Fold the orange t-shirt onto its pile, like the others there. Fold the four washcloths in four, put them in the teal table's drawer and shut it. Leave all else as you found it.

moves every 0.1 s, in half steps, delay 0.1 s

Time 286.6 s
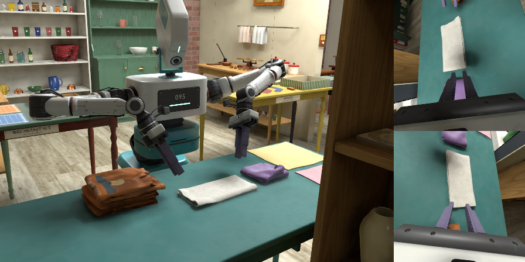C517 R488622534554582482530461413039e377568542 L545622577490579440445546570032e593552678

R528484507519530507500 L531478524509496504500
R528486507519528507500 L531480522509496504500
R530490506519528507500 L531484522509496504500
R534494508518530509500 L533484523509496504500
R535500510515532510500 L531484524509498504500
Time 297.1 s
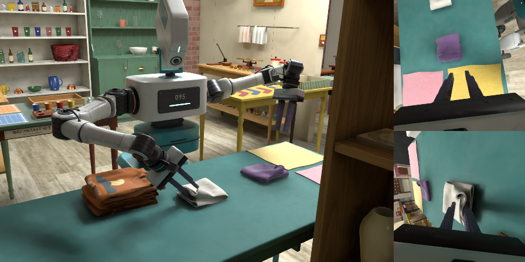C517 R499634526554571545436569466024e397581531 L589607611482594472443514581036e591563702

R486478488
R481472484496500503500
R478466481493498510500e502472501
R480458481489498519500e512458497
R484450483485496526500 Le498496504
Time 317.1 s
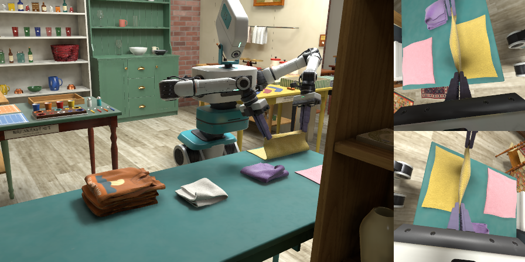C517 R579619624548588495552467421004e472568624 L624619653486588454448533579004e658543753

R478522536491496487500 L478522536484502497500e521534544
R476528535491498487500 L478526536484502497500e521542539
R479530534490498488500 L480530532485504495500e521546535
R482530531490498488500 L482532531487504496500e521554535
R483536530492496489500 L483536530487502498500e515548529
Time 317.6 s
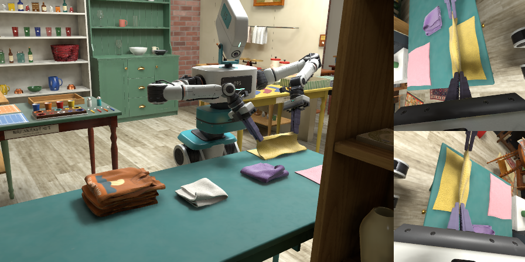C517 R573626634558580488549454426004e460573627 L618626663488580442451546574004e663552764

R483536525494496490500 L485534526487502498500
R490522515 L490520515492502498500
hold
R500500500 L502502501
R498500499498500499500
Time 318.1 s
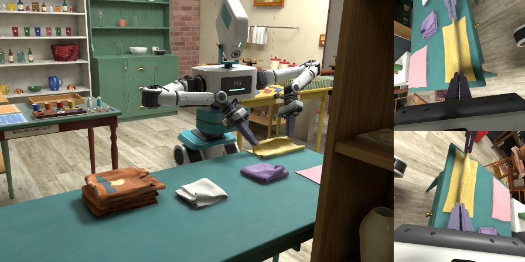C517 R570632639564576486547448429004e454577629 L615632668488575435453553570004e665561770

hold
hold
R496508505499500497500 L496508507496500498500
R493516510498498495500 L494516513496502500500
R492516512 L493516514496502500500
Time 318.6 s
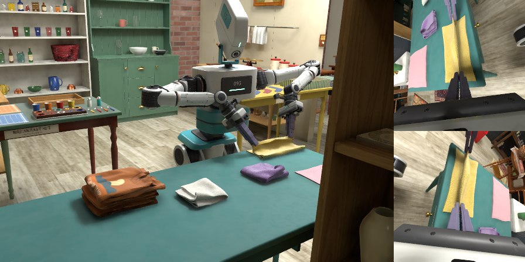C517 R569633640564575486547447429004e453578630 L614633668488575435453553570004e665561770

R493512510 L495512511
hold
L499502502
hold
R500500500
R500500500500500500524 L502500501500500500524
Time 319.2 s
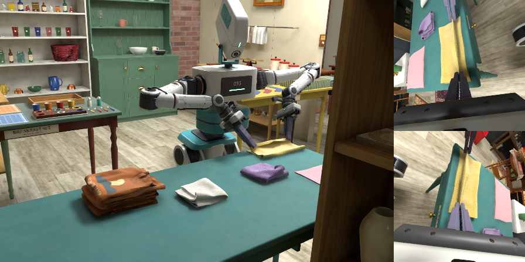C517 R568636642566574486547446430004e451580631 L613636671488574434453555570004e666564772

hold
hold
hold
hold
hold
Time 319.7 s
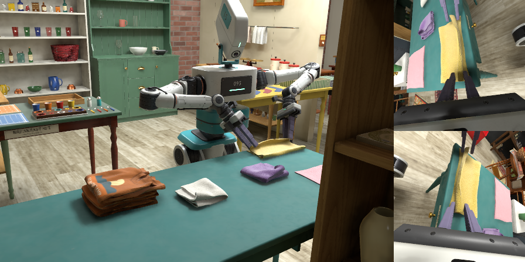C517 R568636642566574486547446430028e451580631 L613636671487574434453554570028e666564772

hold
L498498499
R500498500 L500498500
R495494502 L500494504502500501500e501508507
R489488504504500502500 L502490510505500503500e500508513
R484482506508500506500 L503482517508500506500e495494520
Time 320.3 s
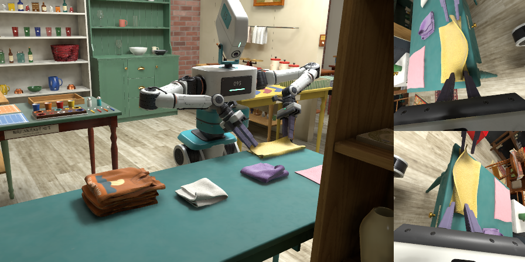C517 R567635642566574486547446430028e451579631 L613635671487574434453554570028e666565773

R482476505513500509500 L504474520513500509500e493482519
R482466505519500511500 L503466517519500511500
R486458502522500515500 L505458513522500513500
R493452496523500516500e518468491 L506452505524500514500
R498452495522500515500 L504452500522500515500
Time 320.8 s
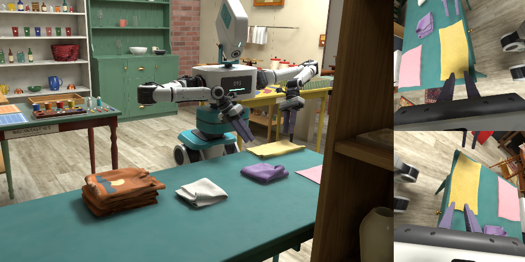C517 R563627643558581497551460424028e449574632 L614627675481581445449540576028e665561777

R500470496513500509500 L501470498513500509500
R502490501 L500490500
R500500500502500501500
hold
hold
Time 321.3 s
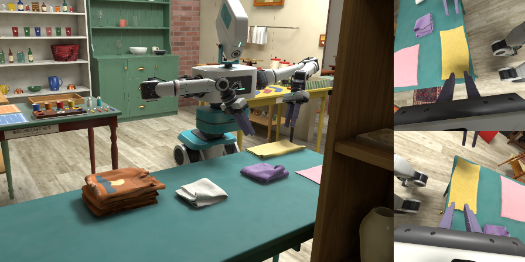C517 R563620642552585506553473420028e453570630 L615620675475585454447528580028e664557774

hold
hold
hold
L500502500
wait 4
Le505520498
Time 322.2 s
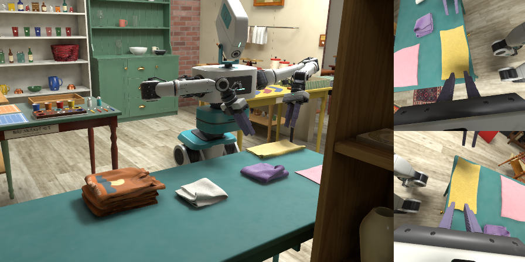C517 R563621642552585506553473420028e453570630 L615621675475585453447528580028e664557774

Le509538495
Le508536497
L500500500e507532499
R500498500 Le506532496
Le506534496
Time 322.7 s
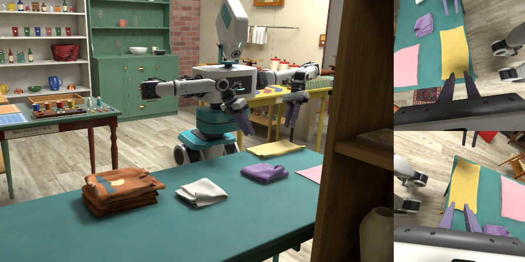C517 R563621642552585506553473420028e453571630 L615620675475585453447528580028e666565774

Le504532495
R493498492500500500508 L495498493504494502512
R476490477503502504500 L486492482509480504500e502500459
R466486465504502506500 L481488475514472507500e500486442
R463484462504502506500 L480490472516468508500
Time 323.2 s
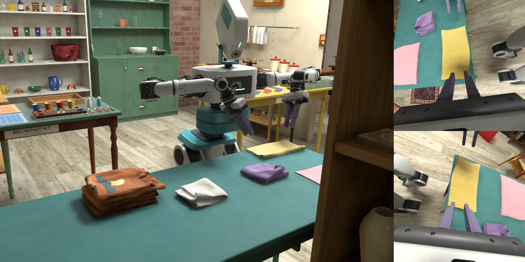C517 R560620640551586506553474419028e451571631 L614620674477586454441525577028e667570769

R464486465504504506500 L478490472514468507500
R466488465503504508500 L476490472513468506500
R470488465503502508500 L476494472515468505500
R472488466504502506500 L476496472515468505500
R471490468504504506500 L474496472514468507500
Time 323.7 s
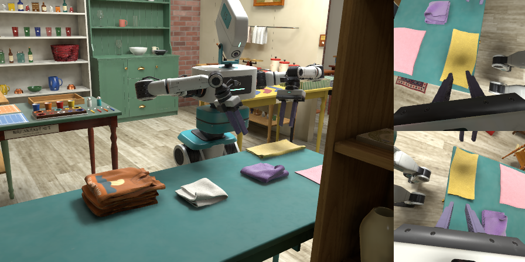C517 R551616630546588508553480417036e447570634 L608617666483591461419510558040e665564751

R473492469502504505500 L473498473513468504500
R476494471502502505500 L473500473514468503500
R478494472502500505500 L473502473513468502500
R481494471500500504500 L475502474513468500500
R483494472500500504500 L473502473513468500500
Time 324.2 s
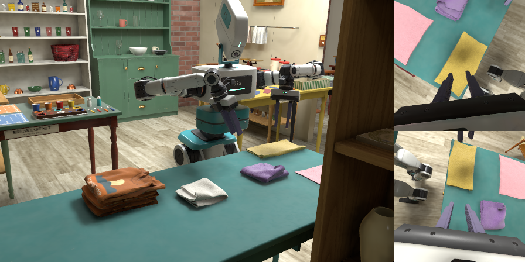C517 R544613621542590509552485416036e446570635 L600617658490595470405500532040e658558734

R484494474500500504500 L470502474513468500500e456476445
R485494475500498504500e505490498 L470504474513468500500e453478446
R485494475500498504500 L470504474513468500500e452484448
R485496472500500504500 L467504473513468500500
R485498472500500504500 L467506473513468500500
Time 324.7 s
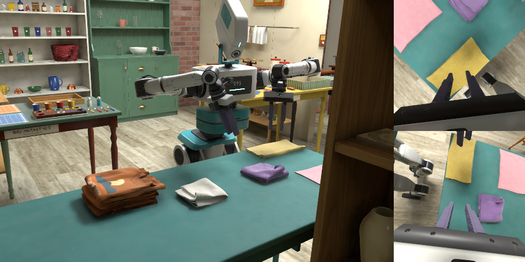C517 R540612614538592510553487416036e447569634 L593618651497598481400497501040e646553718

R485496471500500504500 L465506472513468500500
R485496471500500504500 L463508471513468500500
R485496471500500504500 L461508470513468500500
R484496470500500504500 L459514469512468497500
R485494468500500504500 L456524467511470492500
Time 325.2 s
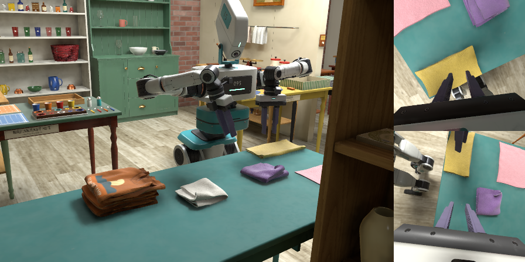C517 R536611606535593510554489416036e449568633 L583620643501600495404499470040e631552704

R485494466500500504500 L451536467510470489500
R486494464499500506500 L450544466508468488500
R489496472 L460538474504476491500
L480518486503488495500
R499500497 L497504496
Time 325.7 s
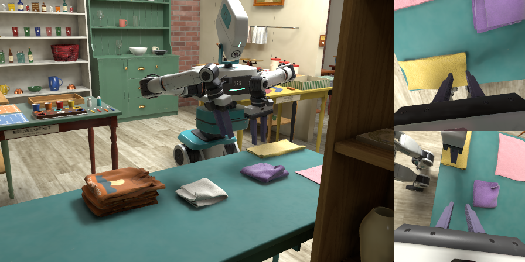C517 R533609597530595511555492417036e453567631 L571629635509599506417511446040e608558692

hold
hold
hold
hold
L501498498
hold
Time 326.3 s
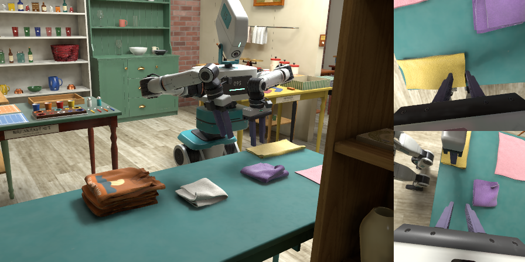C517 R533609597530595510554492417036e453567631 L570629634510599507418512445040e606559692

hold
hold
L500514500
L500528500
L498536499
L498536499
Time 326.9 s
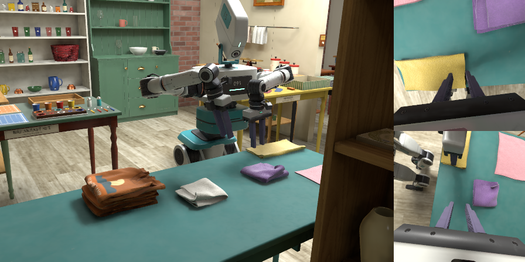C517 R532609597530595510554492417036e453567631 L571632634510599507418512445040e606560691

L498532499
L500528500
L500522500
L499514497
L498508499
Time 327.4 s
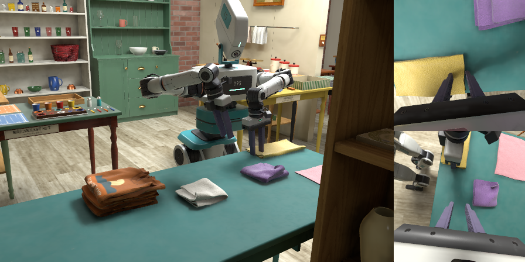C517 R532609597530595510554492417036e453567631 L570640634510599507418512445040e606564691

L500506500
hold
hold
L505504503499500502493
L510504507
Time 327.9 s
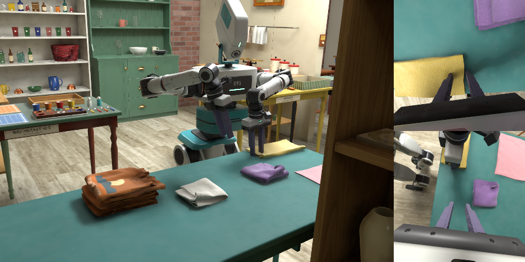C517 R532609597530595510554492417036e453567631 L570641634510599506418512445040e606565691

L513504509500500500493
L512504508
L510504507500500500493
L509504504500500500493
L505504503500500500493
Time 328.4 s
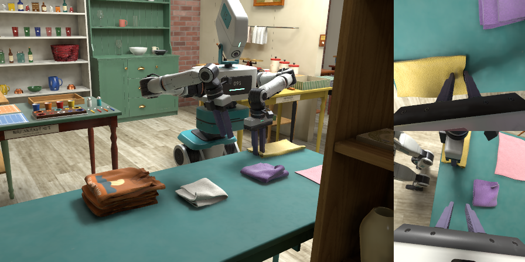C517 R532609597530595510554492417036e453567631 L573641635510599506418511445026e610564692

L502506501500500500493
L500506500500500500493
L500506500502500501493
L498506499501500503493
hold
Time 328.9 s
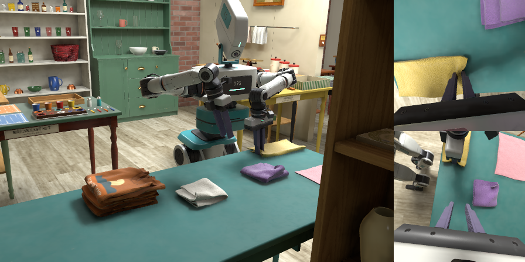C517 R532609597530595510554492417036e453567631 L574641636510599507418512445013e610564692

L498506499500500500495
hold
hold
hold
L505486504494500508496e537496511
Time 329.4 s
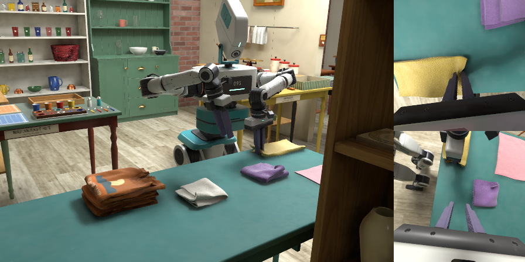C517 R532609597530595510554492417036e453567631 L574641636510599507418512445012e610564692

L512464508491500513500
L521454512490500515500
L520456514492500516500
L522462515492500516496
L524464514492500516500
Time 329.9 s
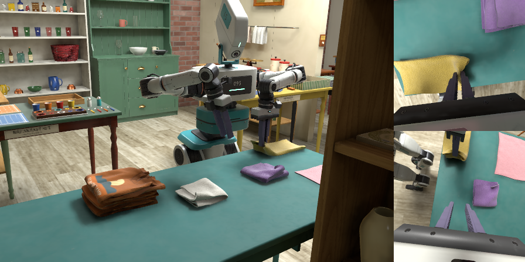C517 R532609597531595510554492417036e453567631 L578631638498600498417498444009e623560698

L528466516490500515500
L529470519491500513500
L531474519493500514497
L531476519493500514500
L532480520490500515497
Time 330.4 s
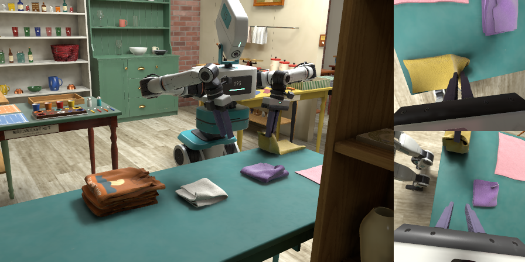C517 R532609597531595510554492417036e453567631 L585623643485598489418482445009e639558709

L534484521490500515500
L534488521493500514497
L534492521493500514500
L534494521490500515500
L536498522492500516500
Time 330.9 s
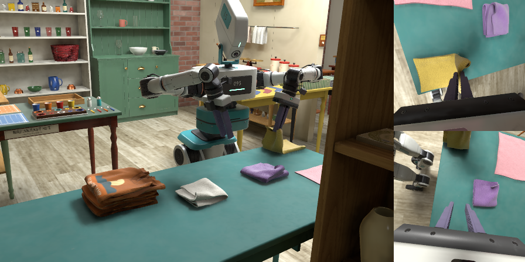C517 R532609597531595510554492417036e453567631 L594619649472594480422466448008e653562724

L536504522493500514500
L534508521491500513500
L532514520491500513500
L532518520492500516500
L531518518492500516500
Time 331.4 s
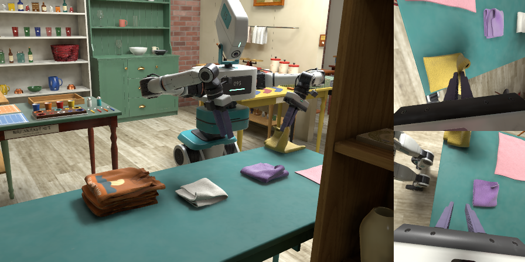C517 R533609597531595510554492417036e453567631 L604621655460587472428451451008e663569740

L530522517491500513500
L527526518491500513500
L525528517490500515500
L524530514490500515500
L521530512490500515500
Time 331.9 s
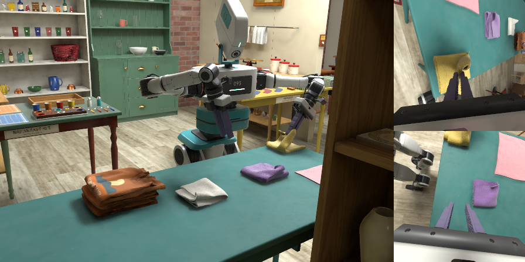C517 R533609597531595510554492417036e453567631 L611628660448578465435437457008e667579755

L519532511491500513500
L517532511491500513500
L511520505
hold
hold
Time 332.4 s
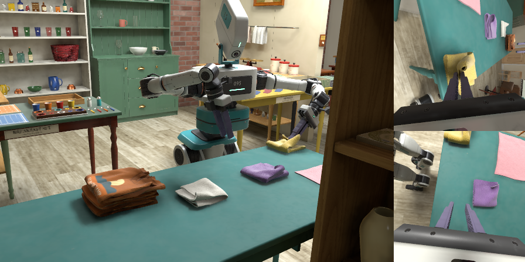C517 R533609597530595510554492417036e453567631 L615635663440569460442428462008e667586764

hold
L504498502
L506496501
L506496501
hold
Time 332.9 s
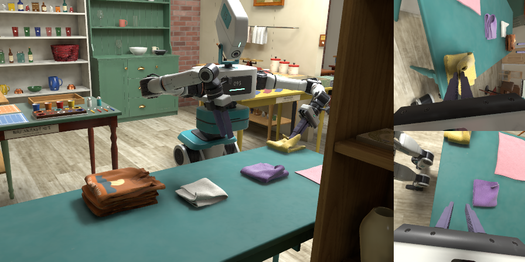C517 R532609597530595510554492417036e453567631 L616634663441570460442428461008e667586764

hold
hold
L500500500500500500518
hold
hold
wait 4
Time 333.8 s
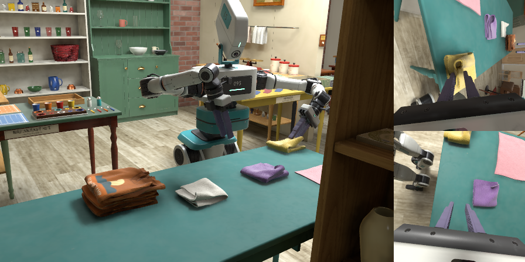C517 R533609597530595510554492417036e453567631 L616634663441570460442428461026e667586764

L500498500
L502496501
L506492501
L513486504
L518480509
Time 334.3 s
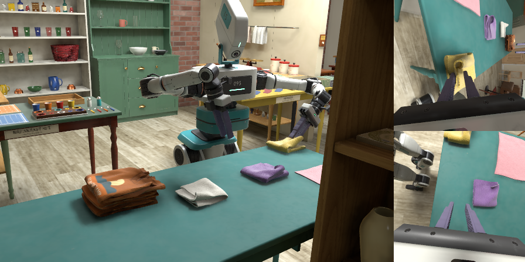C517 R533609597530595510554492417036e453567631 L617633663441570460442428461026e667585764

L522472513504500497500
L525464512506500492500
L523464507509502487500
L516468503510506485500e501468476
L511472501511510483500
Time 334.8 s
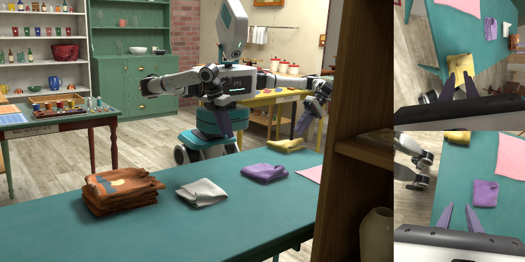C517 R533609597530595510554492417036e453567631 L623624666445576464437435458026e667581765

L509472500509510482500
L507472499508512484500
L505472498508514484500
L504472495508518484500
L504472493508518484500
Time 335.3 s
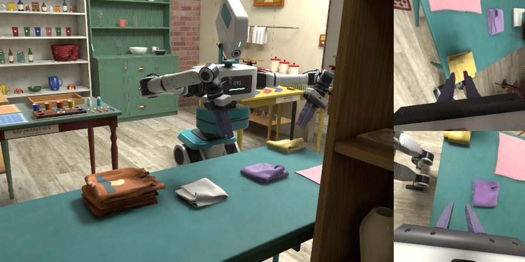C517 R533609597530595510554492417036e453567631 L625616666455586477423449462026e667573756

L503478495506514487500
L501490498504506493500
hold
hold
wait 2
L500502500
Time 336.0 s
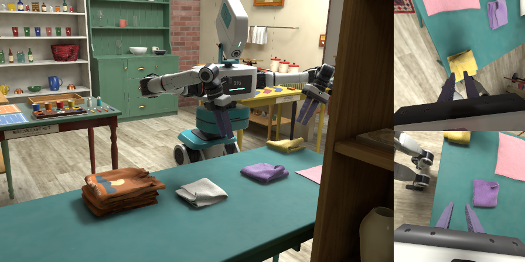C517 R533609597530595510554492417036e453567631 L625613665460590483417456466026e665569748

hold
hold
hold
B503500500
B512500500
B519500501
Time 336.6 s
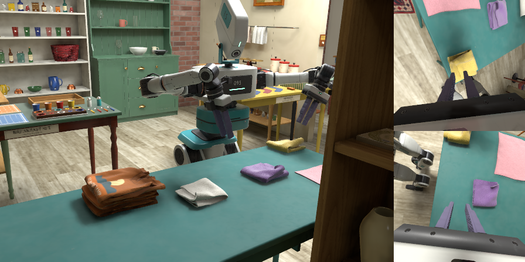C517 R533609596531595510554491417036e453567631 L626613664460590483417456466026e665569748

B517500501
hold
B501500500
L497498501 B500500500
B502500500
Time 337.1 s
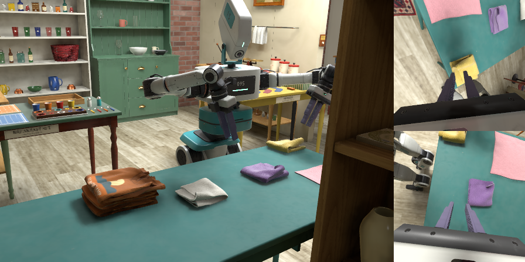C517 R536609592530595510555492417036e457567625 L629613660459590483417456466026e669569743

B504500500
B505500500
B505500500
B506500500
B507500500
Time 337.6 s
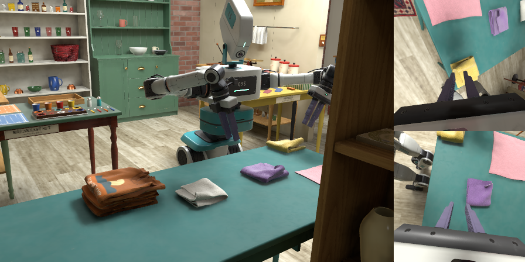C517 R538609590530595510555492417036e458567624 L630613658459590483417456466026e670569741

B508500500
B508500500
B509500500
B509500500
B510500500
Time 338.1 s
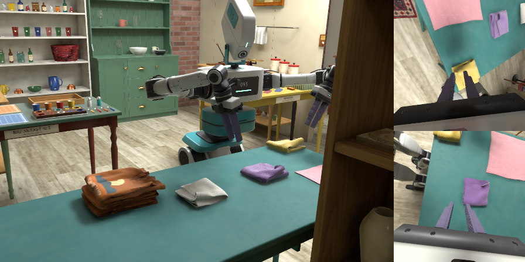C517 R540609586530595510555492417036e460567620 L633613654459590483417456466026e672569738

B510500501
B510500501
B511500500
B511500500
B511500500
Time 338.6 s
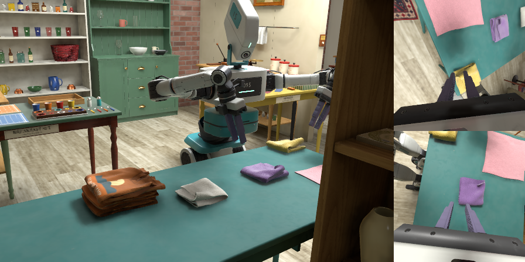C517 R543609581530595510555492417036e463567615 L636613649460590483417456466026e675569733

B510500500
B510500500
B510500501
B511500501
B510500500
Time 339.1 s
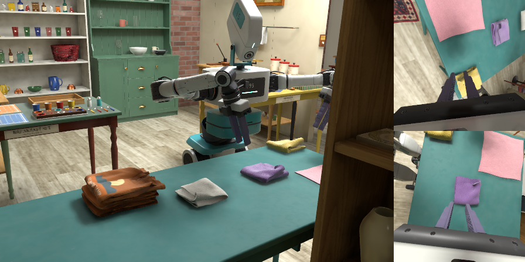C517 R547609577530595510555492417036e467567611 L639613645460590483417456466026e678569729

B509500500
B509500500
B508500500
B508500500
B507500500
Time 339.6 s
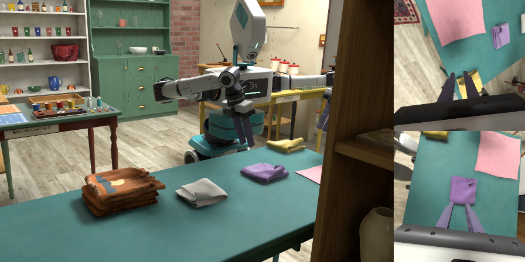C517 R550609572530595510555492417036e469567606 L642613641459590483417456466026e681569725

B506500500
B505500500
B504500500
B503500500
B503500500
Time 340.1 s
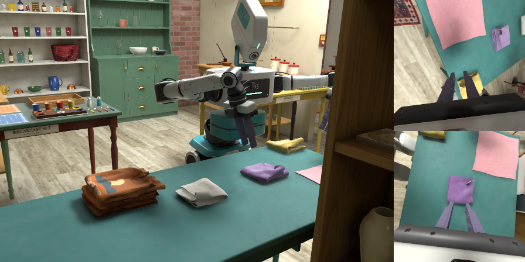C517 R551609570530595510555492417036e471567604 L644613638460590483417456466026e683569722

hold
hold
hold
hold
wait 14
R534502508 L505502489494514495510
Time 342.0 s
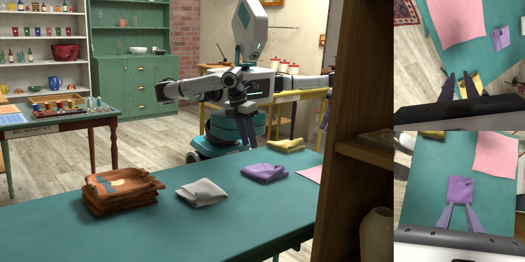C517 R552609570530595510555492417036e472567603 L644613638460590483417456466026e683569721

R569504514501500503500 L511502478488526488500
R581508517 L512506475485530486500
R577510515501500503500 L511506474485532486500
R573512515501500503500 L509506473485532486500
R571514515501500503500 L509508473485530486500
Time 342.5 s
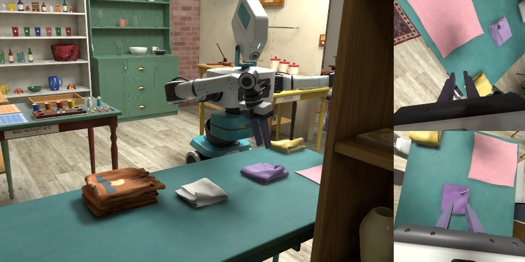C517 R567611573528595511555493417036e483565598 L646614633465592482408463489026e682569717

R566514515501500503500 L511510474485530486500
R561514512 L511510474485532486500
R557518510501500503500e548496492 L509512473485530486500
R556520509e547496494 L507512472485530486500
R551518509e545498495 L506514474488532488500
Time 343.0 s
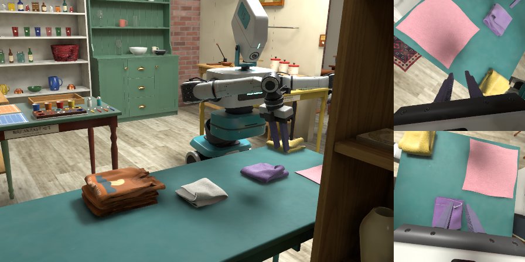C517 R584615577525596512555496417036e499564595 L649617626472594479405476521036e681570712

R545520509501500503500 L508516475492534489500
R543524508 L508520475495534488500
R543526508499500502500 L505524476495534488500
R539530506499500502500 L503526475496536489500
R539532506 L505530476496536489500
